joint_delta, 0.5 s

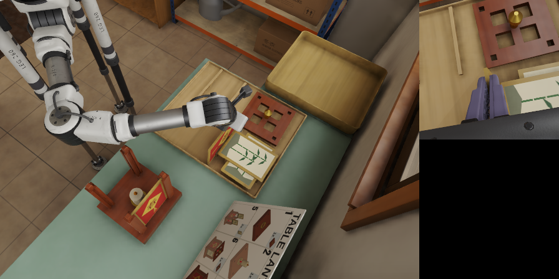R joints 25 86 -83 86 -71 75 -49, 755 289 113, -15 51 -85, 96 29 1, 4. Torso joints 641. Base. Camera 1050 -83 875, -33 31 -89, 62 78 4

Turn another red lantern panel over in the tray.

R498501498498500503501519 B500500500
